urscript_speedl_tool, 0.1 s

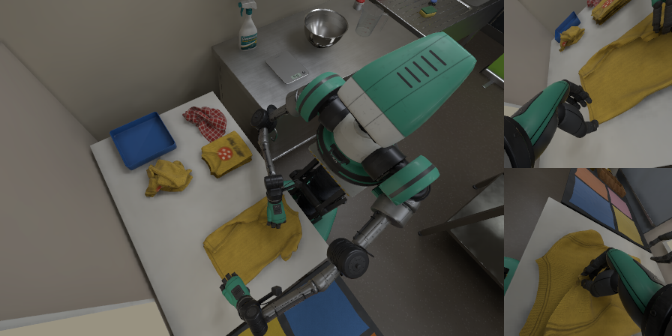R 166 1071 266, 1 100 1, 21 0 -98, 0, tips 14 40 124, 22 54 126, 4 56 125, -13 56 123, -30 56 110. L 2 1016 0, 1 100 0, 62 -1 -78, 37, tips 15 -21 124, 21 -73 125, 4 -73 126, -13 -74 122, -28 -76 109. Base. Camera 1916, 5 90 43, 100 -5 0

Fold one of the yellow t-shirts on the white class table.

speedl(in_tool([0.002, 0.018, -0.001, 0.00, 0.00, 0.00]), a=5) # right
rq_move(146) # right
set_thumb([-0.002, -0.034, -0.001]) # right
set_index([-0.004, 0.049, -0.010]) # right
set_middle([0.002, 0.009, 0.005]) # right
set_ring([0.013, -0.028, -0.010]) # right
set_little([0.015, 0.039, -0.003]) # right
speedl(in_tool([0.000, 0.000, 0.000, 0.00, 0.00, 0.00]), a=5) # left
rq_move(155) # left
set_thumb([0.000, 0.000, 0.000]) # left
set_index([0.000, 0.000, 0.000]) # left
set_middle([0.000, 0.000, 0.000]) # left
set_ring([0.000, 0.000, 0.000]) # left
set_little([0.000, 0.000, 0.000]) # left
set_base([0.000, 0.000, 0.00])
